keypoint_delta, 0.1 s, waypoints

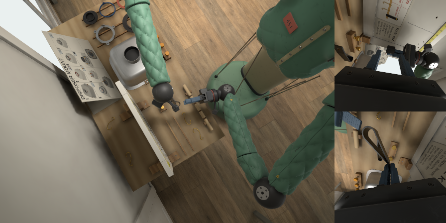R -38 1078 237, -5 99 9, -53 5 -85, 4. L 89 1094 224, -97 -3 -23, 6 -99 -9, 50. Base. Camera 1261, -1 99 16, 100 1 0

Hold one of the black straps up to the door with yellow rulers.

R500501501498500495503499503 L500500499501502501501502502 B500500500
